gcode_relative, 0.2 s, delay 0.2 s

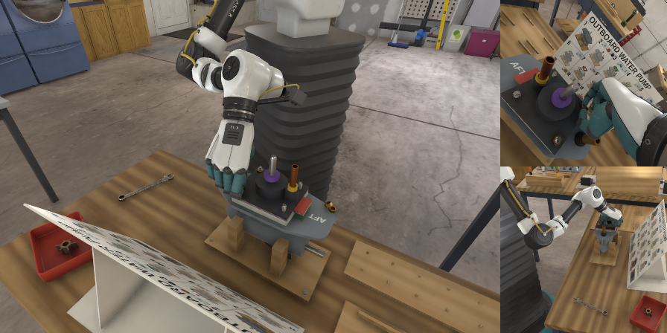R 417 -459 193, 0 0 -100, 75 -66 0, 0, tips 17 35 105, 19 57 108, 6 43 71, -10 40 63, -21 39 57. Base. Camera 781 -631 562, -70 38 -61, 47 88 1

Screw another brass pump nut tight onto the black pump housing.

G91 G1 X0.6 Y-0.1 Z-0.6 A0.1 B0.0 C4.3 S2.7
M100 (thumb) -0.6 -8.6 3.9
M100 (index) -1.5 9.3 4.0
M100 (middle) 0.0 0.1 3.2
M100 (ring) 0.0 -0.1 3.1
M100 (little) -1.1 0.0 1.3
